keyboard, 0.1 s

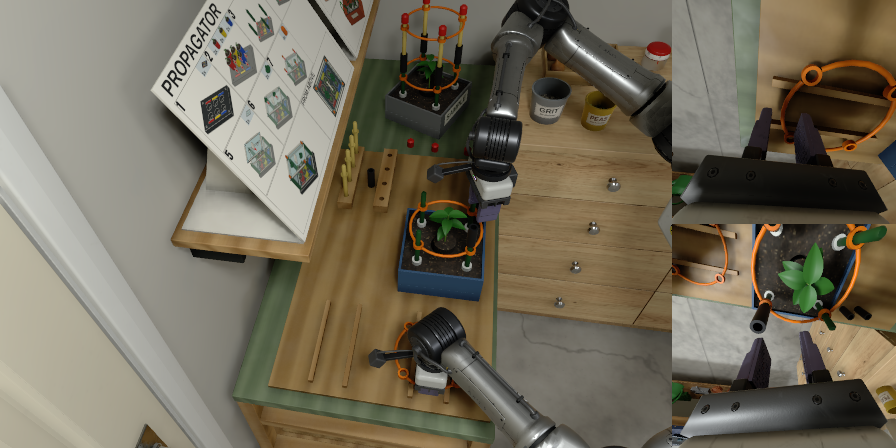R 229 850 723, -1 100 -1, -17 1 99, 38. L 109 1030 450, 0 100 0, 19 1 98, 30. Base. Camera 1093, -5 77 63, 100 7 0

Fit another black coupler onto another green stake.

R> d7 f7 w19 q3
